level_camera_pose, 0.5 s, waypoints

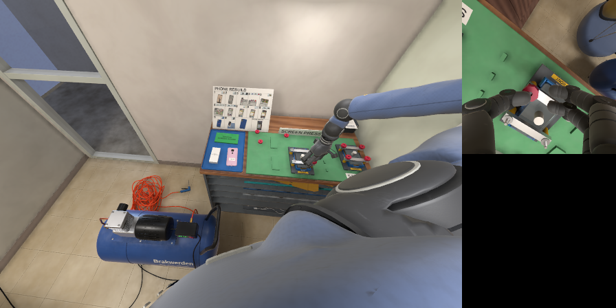R 459 798 560, 0 100 1, -89 0 -46, 28, tips 0 -25 158, 15 25 160, -15 26 160. Base. Head -28 52. Camera 878, 0 79 61, 100 0 0
R615700390500600501411500454028t500500500i500500500m500500500 B500500500 E500500

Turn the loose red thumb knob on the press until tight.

R618699390500600500411500454034t500494503m500499500
